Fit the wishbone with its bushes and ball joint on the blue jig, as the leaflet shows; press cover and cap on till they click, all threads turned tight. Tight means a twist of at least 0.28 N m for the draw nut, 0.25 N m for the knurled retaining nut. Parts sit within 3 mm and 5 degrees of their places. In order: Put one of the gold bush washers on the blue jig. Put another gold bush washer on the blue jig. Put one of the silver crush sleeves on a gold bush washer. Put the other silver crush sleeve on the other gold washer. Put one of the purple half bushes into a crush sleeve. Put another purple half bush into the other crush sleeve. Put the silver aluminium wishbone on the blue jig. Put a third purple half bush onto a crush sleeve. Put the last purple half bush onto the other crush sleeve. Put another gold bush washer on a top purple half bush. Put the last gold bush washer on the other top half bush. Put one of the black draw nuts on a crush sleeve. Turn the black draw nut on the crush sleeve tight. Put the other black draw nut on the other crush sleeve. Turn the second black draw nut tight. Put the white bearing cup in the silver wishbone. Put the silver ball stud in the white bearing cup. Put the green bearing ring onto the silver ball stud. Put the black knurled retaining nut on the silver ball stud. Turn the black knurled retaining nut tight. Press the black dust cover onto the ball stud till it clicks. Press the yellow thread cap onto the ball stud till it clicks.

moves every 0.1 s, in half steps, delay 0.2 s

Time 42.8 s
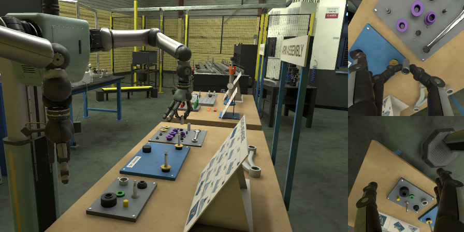C514 R424587436500600501456499590126t500425645i523574647m500574647r477574647e363489405 L516584585500600500588500547011t500515644i523411640m500486646r477415642e476486641

L486486444e517474449
L491502465498502499500
L495512485498502499500
L497516497
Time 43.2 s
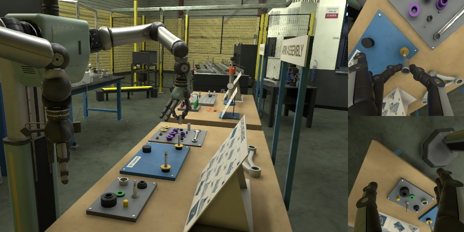C514 R423587435500600501456499590126t500425645i523574647m500574647r477574647e363489405 L513582571501600500589499545011t500515644i523411640m500486646r477415642e480482631

L499510502
L497504501
L497500501
hold
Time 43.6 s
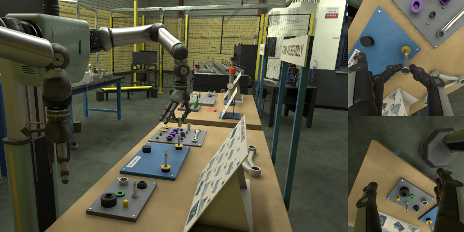C514 R424587435500600501456499590126t500425645i523574647m500574647r477574647e363489405 L512584570500600500590500544011t500515644i523411640m500486646r477415642e480483631

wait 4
L499500504
hold
hold
hold
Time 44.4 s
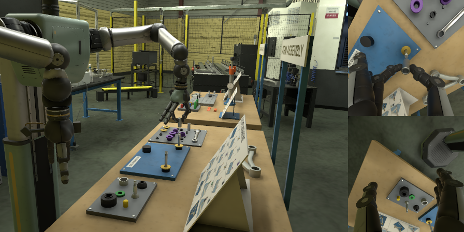C514 R424587435500600501456499590126t500425645i523574647m500574647r477574647e363489405 L512584570500600500590500544011t500515644i523411640m500486646r477415642e480483631

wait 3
L499510502498500506500
L501524504498500510500
L501528504
L499522502499500502500
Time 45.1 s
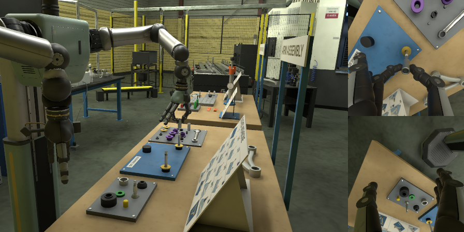C514 R423587435500600501456499590126t500425645i523574647m500574647r477574647e363489405 L513587571497600499590503544011t500515644i523411640m500486646r477415642e481485630

L499512502
L497504501
hold
hold
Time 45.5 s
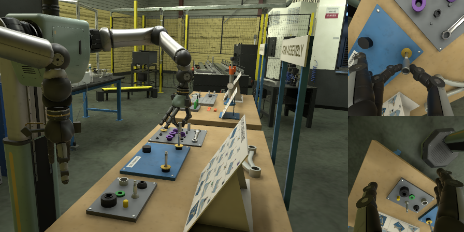C514 R424587435500600501456499590126t500425645i523574647m500574647r477574647e363489405 L513591571496600499589504544011t500515644i523411640m500486646r477415642e481487629

hold
L499500502
L497504501
L497506503
L497506503
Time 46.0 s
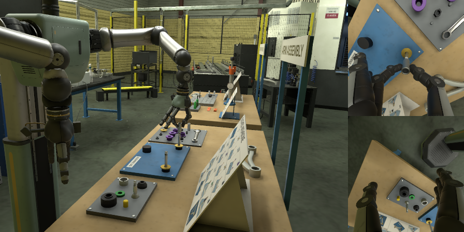C514 R424587435500600501456499590126t500425645i523574647m500574647r477574647e363489405 L513591571496600499589504544011t500515644i523411640m500486646r477415642e481487629

L499504502
L499504502
L497504501
hold
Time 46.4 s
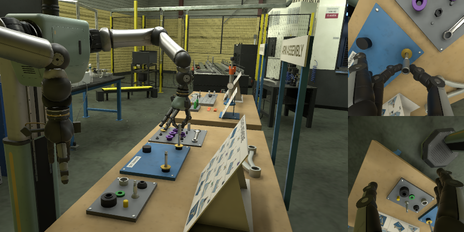C514 R424587435500600501456499590126t500425645i523574647m500574647r477574647e363489405 L513593571496600499589504544011t500515644i523411640m500486646r477415642e482488629

hold
hold
L499512502
L499526502
L499532504
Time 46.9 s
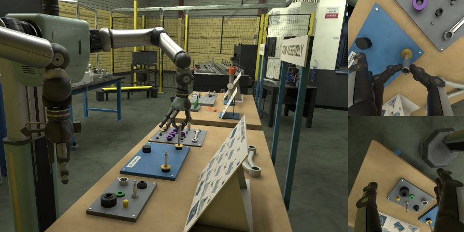C514 R424587435500600501456499590126t500425645i523574647m500574647r477574647e363489405 L513593571496600499589504544011t500515644i523411640m500486646r477415642e482489629

L499534502
L497534501
L497534503e505512487
L499530504e504512489
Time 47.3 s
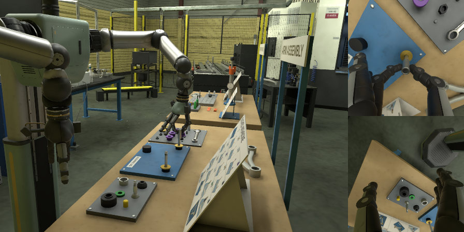C514 R424587435500600501456499590126t500425645i523574647m500574647r477574647e363489405 L513601571495600499589505545011t500515644i523411640m500486646r477415642e483494627

L499526502t500489496m500518492
L497516501t500496499m500506498
L499504502t500501500m500499500
hold
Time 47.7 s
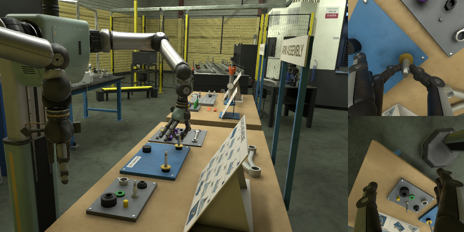C514 R423587435500600501456499590126t500425645i523574647m500574647r477574647e363489405 L513607571495600499589505545012t500515644i523411640m500486646r477415642e483496625

hold
Lt500501500m500500499
Lt500503500m500498500
Lt500505500m500496500
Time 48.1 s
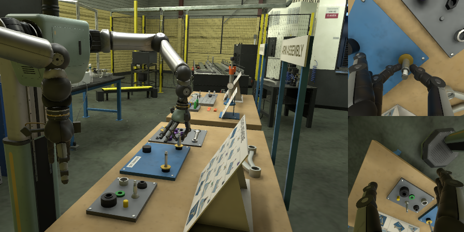C514 R424587435500600501456499590126t500425645i523574647m500574647r477574647e363489405 L513608571496600499589504545017t500518645i523411640m500483646r477415642e483496625

Lt500503500m500497500
Lt500502500i500495496r500493495
L497494501t500501500i500491493r500488491
L497476501t500501500i500490492r500487490
L499454504t500501500i500491493r500489492
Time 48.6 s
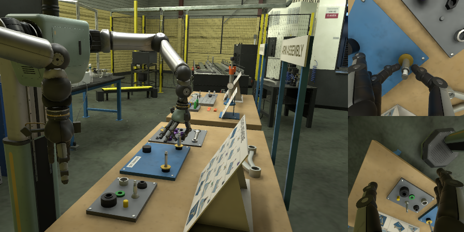C514 R424587435500600501456499590126t500425645i523574647m500574647r477574647e363489405 L513607571496600499589504545023t500521645i523407637m500480646r477410639e483496625

L501436515t500501500r500493494
L502430529t500502500i500497497m500498500r500496497
L508446550500498500500t500503500m500497500r500499499
L511470570500496500500i500499499r500497497
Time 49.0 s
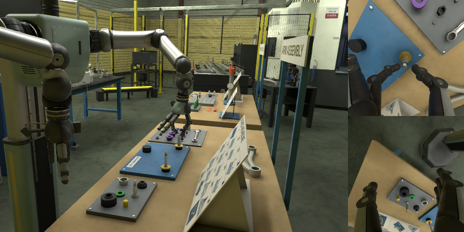C514 R424587435500600501456499590126t500425645i523574647m500574647r477574647e363489405 L514595574496600499589504544024t500522645i523399630m500480646r477400631e481489631

L513494588500496500500r500498498e478490549
L518510598r500497498
L517516600501498498500r500497497
L517516600501496498500r500498498
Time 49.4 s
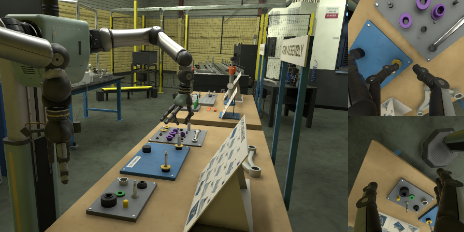C514 R424587435500600501456499590126t500425645i523574647m500574647r477574647e363489405 L517592591496600499589504546029t500524645i523397629m500477646r477399631e476487642

L518516598501496498500
L516518597501496498500e477520539
L515518599501496498500e476524538
L517518600501496498500e478520530
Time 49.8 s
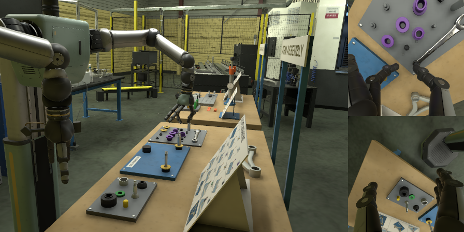C514 R424587436500600501456499590126t500425645i523574647m500574647r477574647e363489405 L522596613498600499587503549029t500524645i523397629m500477646r477397629e470491653

L517516600503496499500
L518514596
L516516597501496498500
L516516595501496496500
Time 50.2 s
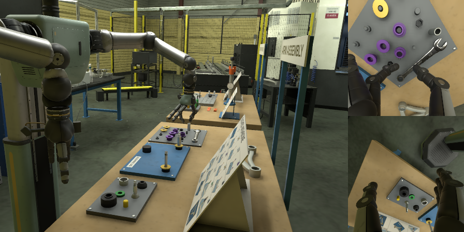C514 R424587436500600501456499590126t500425645i523574647m500574647r477574647e363490405 L526600634498600500586502551029t500524645i523397629m500477646r477397629e466494659

L513516586
L510518567501498498500e500526500
L506522541e504526495
L501526520e508520490
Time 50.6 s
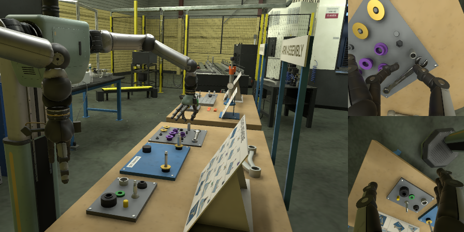C514 R424587436500600501456499590126t500425645i523574647m500574647r477574647e363489405 L530605653500600499585501553029t500524645i523397629m500477646r477397629e464498661

L500518506e507514492
L499506502e504510495
Le503506497
hold
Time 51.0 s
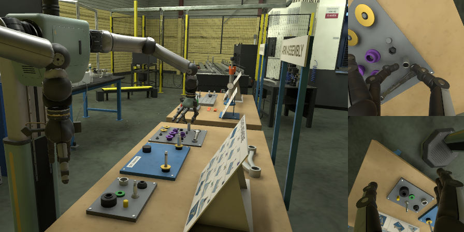C514 R424587436500600501456499590126t500425645i523574647m500574647r477574647e363489405 L531609655500600500585500553029t500524645i523397629m500477646r477397629e465501660

hold
hold
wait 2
L496498499
L497498497
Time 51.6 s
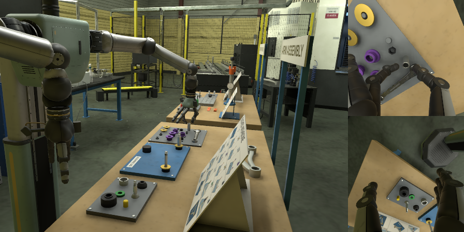C514 R424587436500600501456499590126t500425645i523574647m500574647r477574647e363489405 L531609655500600500584500553029t500524645i523397629m500477646r477397629e465501660

hold
hold
L496498499
hold
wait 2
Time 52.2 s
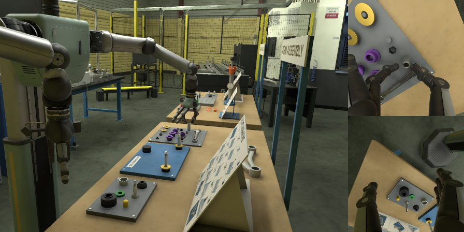C514 R424587436500600501456499590126t500425645i523574647m500574647r477574647e363489405 L530609655500600500585500553029t500524645i523397629m500477646r477397629e465501660

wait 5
L497510501
L499522502
L499524502
L497520501
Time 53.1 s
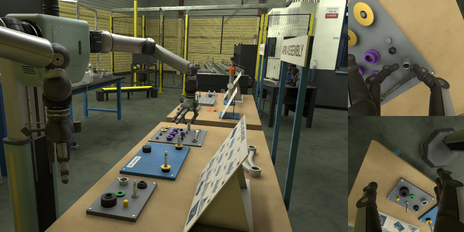C514 R424587436500600501456499590126t500425645i523574647m500574647r477574647e363489405 L530611655500600500584500553029t500524645i523397629m500477646r477397629e465503659

L496510501
hold
L498498499
Lt500498500m500501500
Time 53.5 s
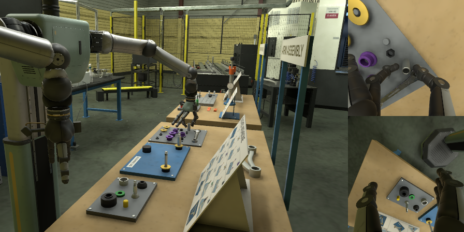C514 R424587436500600501456499590126t500425645i523574647m500574647r477574647e363489405 L530615655500600500585500553029t500524645i523397629m500477646r477397629e466504659

Lt500495500m500505500
Lt500491500m500508500
Lt500495500m500510500
Lt500495500m500505500
Lt500495500m500505500
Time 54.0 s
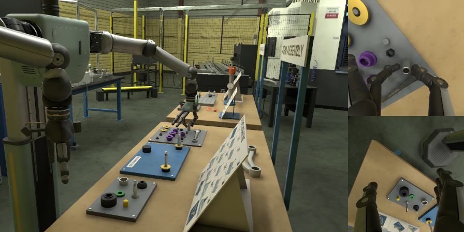C514 R424587436500600501456499590126t500425645i523574647m500574647r477574647e363489405 L531615655500600500584500553019t500519645i523397629m500482647r477397629e466504659

Lt500494498i500502501m500508497r500502502
Lt500489495i500506505m500517492r500506505
Lt500485493i500506505m500524488r500506505
Li500506505r500506505
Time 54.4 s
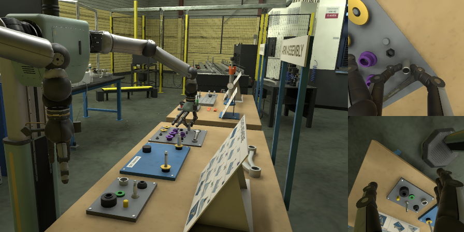C514 R424587436500600501456499590126t500425645i523574647m500574647r477574647e363489405 L531615655500600500584500553013t500516645i523399630m500485647r477398630e466504659

Lt500485494i500506505r500506505
Li500507505r500506505
Li500507504m500524489r500507505
L498494499i500507504
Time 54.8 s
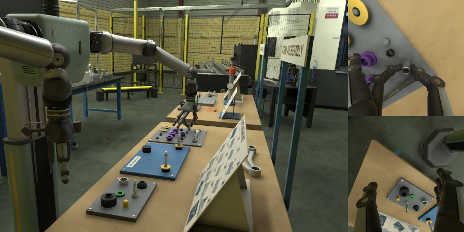C514 R424587436500600501456499590126t500425645i523574647m500574647r477574647e363489405 L531615655500600500584500553011t500515644i523406636m500486646r477405636e466504659

L498474499i500507504
L496452499i500507504r500503502
L494434487i500507504r500503502
L490430469
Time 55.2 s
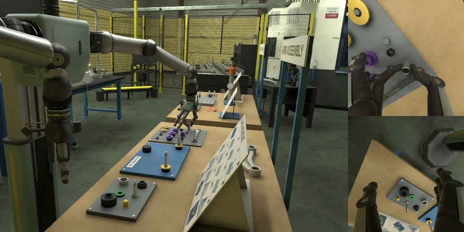C514 R424587436500600501456499590126t500425645i523574647m500574647r477574647e363489405 L531611655500600500584500554011t500516645i523415641m500486646r477411640e465502660

L484446443i500504502
L481466418500502500500e501480496
L479478405
L477482400
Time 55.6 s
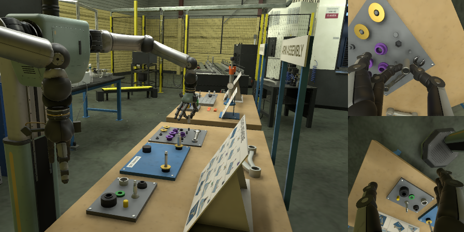C514 R423587436500600500456500590126t500425645i523574647m500574647r477574647e363489405 L528599646500600500585500553011t500516645i523421645m500486646r477414642e462496663

L475486399499502502500
L476486397
L475486399500502500500
L476484397e531488462
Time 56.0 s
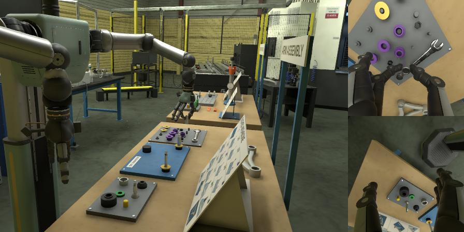C514 R424587436500600501456499590126t500425645i523574647m500574647r477574647e363489405 L524596625500600500585500552011t500516645i523422645m500486646r477414642e466495659

L477484400500502500500
L477484398500504500500
L477486400
L477486400e534486442
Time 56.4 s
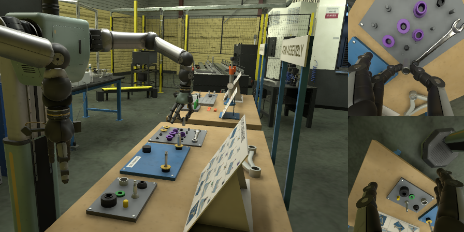C514 R424587436500600501456499590126t500425645i523574647m500574647r477574647e363488405 L518592602500600500586499551011t500516645i523422645m500486646r477414642e472494650

L476486402497502501500e533476431
L477484400e532478429
L477484400500502500500e531488422
L476484397e528478412
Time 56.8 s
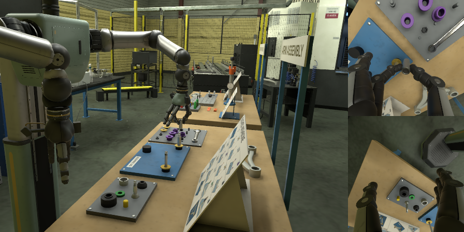C514 R424587435500600501456499590126t500425645i523574647m500574647r477574647e363488405 L513590580500600500587500549011t500516645i523422645m500486646r477414642e479490637

L477484400500502500500e523480415
L479482401498504499500e518490415
L477486400e515500412
L478486403e509492410
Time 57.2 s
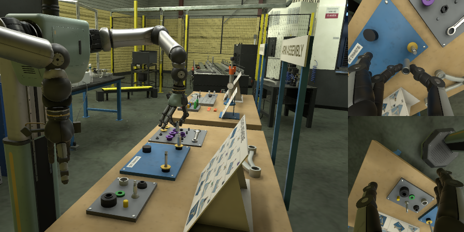C514 R424587435500600501456499590126t500425645i523574647m500574647r477574647e363489405 L508587557500600500588500548011t500516645i523422645m500486646r477414642e484486619

L478484403500502500500e503480403
L478484403501502498500e498482401
L477484400499502497500e493492402
L478486403
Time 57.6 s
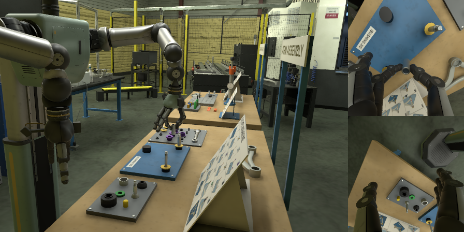C514 R424587435500600501456499590126t500425645i523574647m500574647r477574647e363489405 L503584535500600500589500546011t500516645i523422645m500486646r477414642e485483598

L480486410498502499500
L481488418
L486498444500502500500
L491506467
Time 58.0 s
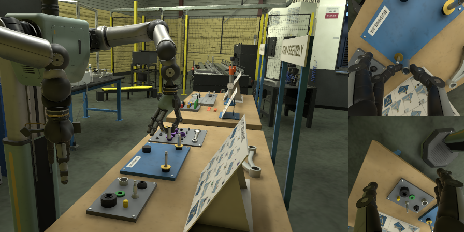C514 R423587435500600501456499590126t500425645i523574647m500574647r477574647e363488405 L498581514500600500589500545011t500516645i523422645m500486646r477414642e481483580

L495514485
L497516497
L497510501
L499504504
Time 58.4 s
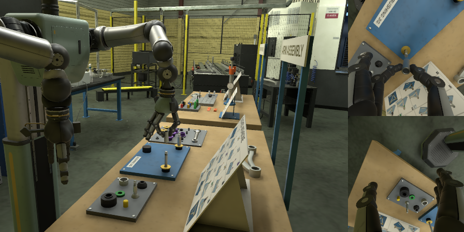C514 R423587435500600501456499590126t500425645i523574647m500574647r477574647e363488405 L497583507500600500589500545011t500516645i523422645m500486646r477414642e480486574

hold
hold
hold
hold
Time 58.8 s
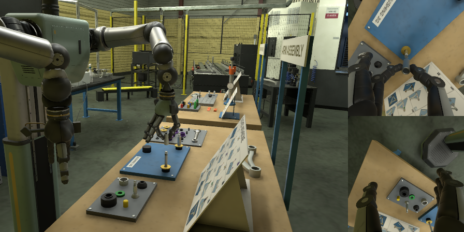C514 R424587435500600501456499590126t500425645i523574647m500574647r477574647e363488405 L497584507500600500589500545011t500516645i523422645m500486646r477414642e480486574

hold
L499498504
L500498506
hold
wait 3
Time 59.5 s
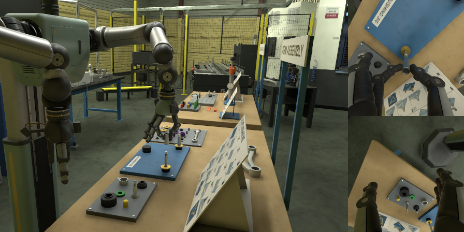C514 R424587435500600501456499590126t500425645i523574647m500574647r477574647e363488405 L497584507500600500589500545011t500516645i523422645m500486646r477414642e480486575

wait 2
L499512504499500504500
L499526504497500508500
L499528504497500508500
L499522502
L499512502
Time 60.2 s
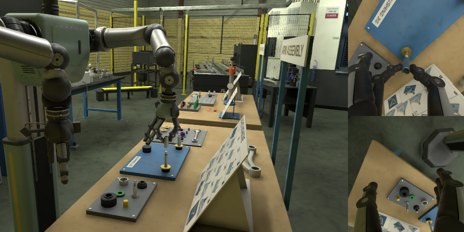C514 R424587435500600501456499590126t500425645i523574647m500574647r477574647e363488405 L497589507496600499589504545011t500516645i523422645m500486646r477414642e481490575

L497504503
L497500503
hold
hold
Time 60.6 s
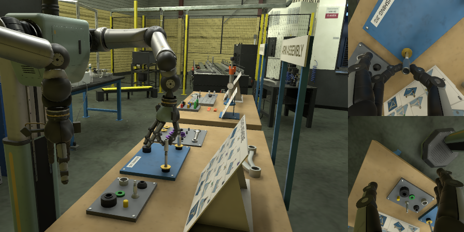C514 R423587435500600501456499590126t500425645i523574647m500574647r477574647e363489405 L497591507495600499589505545011t500516645i523422645m500486646r477414642e481491574

hold
L499500504
L497502503
L497504503
L499506502
L499506502
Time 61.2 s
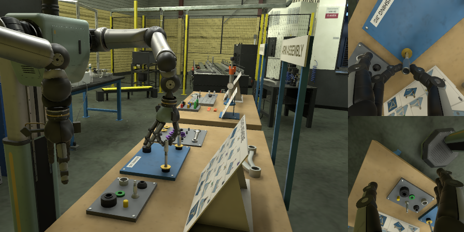C514 R424587435500600501456499590126t500425645i523574647m500574647r477574647e363488405 L497592507495600499589505545011t500516645i523422645m500486646r477414642e481491574

L497504503
L497502503
hold
hold
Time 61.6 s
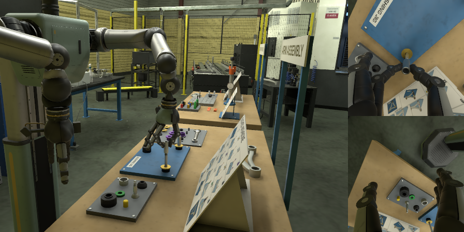C514 R424587435500600501456499590126t500425645i523574647m500574647r477574647e363488405 L497593507495600499589505545011t500516645i523422645m500486646r477414642e481492574

L499498502
hold
hold
L499512504
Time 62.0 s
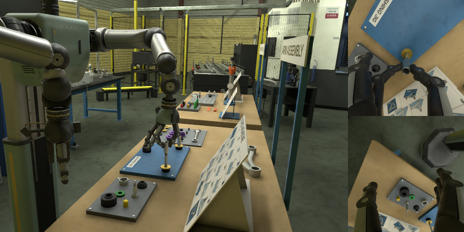C514 R424587435500600501456499590126t500425645i523574647m500574647r477574647e363488405 L497593507495600499589505545011t500516645i523422645m500486646r477414642e481492574

L499526504
L497532503
L499534504
L499534504e497518486
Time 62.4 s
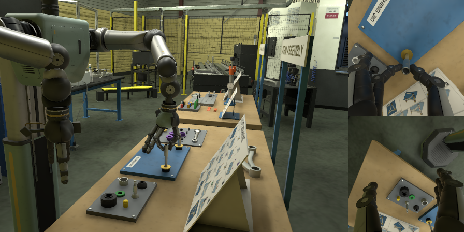C514 R424587435500600501456499590126t500425645i523574647m500574647r477574647e363488405 L497598507495600499589505545011t500516645i523422645m500487646r477414642e480495573

L497532503
L497530503
L497528503t500489496m500518492
L497516503t500496499m500506498
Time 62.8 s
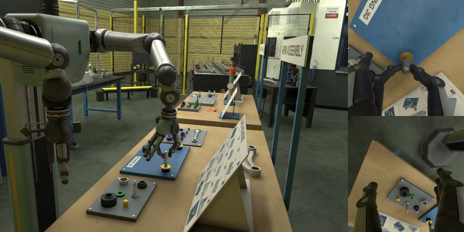C514 R423587435500600501456499590126t500425645i523574647m500574647r477574647e363489405 L497606507495600499589505545011t500516645i523422645m500487646r477414642e480499571

Lt500500499m500499500
Lt500500499
Lt500501500m500499500
hold
